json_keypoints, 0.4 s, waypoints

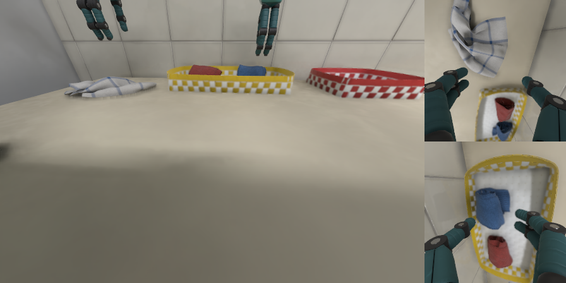R 720 -83 902, 29 -1 -96, -96 -1 -29, 67, tips 0 -43 145, 12 42 147, -12 41 147. L 637 324 937, 21 1 -98, 97 9 21, 92, tips 0 55 146, 12 -54 147, -12 -54 147. Base. Head 6 34. Camera 180 9 899, 82 9 -56, 11 -99 0
{"right": {"points": [685.1, -82.3, 1016.7, 762.2, -82.9, 914.9, 678.6, -83.8, 889.2], "thumb": [0.0, -43.1, 145.2], "index": [11.5, 41.7, 146.9], "middle": [-11.5, 41.3, 146.7]}, "left": {"points": [612.6, 322.5, 1054.6, 692.1, 328.6, 948.8, 582.7, 319.0, 925.6], "thumb": [0.0, 55.3, 145.7], "index": [11.5, -54.0, 146.8], "middle": [-11.5, -54.1, 146.8]}, "base": [0.0, 0.0, 0.000], "head": [0.106, 0.595]}

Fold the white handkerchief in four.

{"right": {"points": [685.1, -82.3, 1016.8, 762.5, -83.0, 915.1, 678.3, -83.9, 889.2], "thumb": [0.0, -43.4, 145.2], "index": [11.5, 42.0, 146.9], "middle": [-11.5, 41.7, 146.7]}, "left": {"points": [590.1, 391.2, 1063.6, 665.5, 399.7, 954.9, 555.3, 385.5, 935.8], "thumb": [0.0, 54.0, 145.7], "index": [11.5, -53.1, 146.8], "middle": [-11.5, -52.7, 146.8]}, "base": [0.1, 0.1, 0.000]}
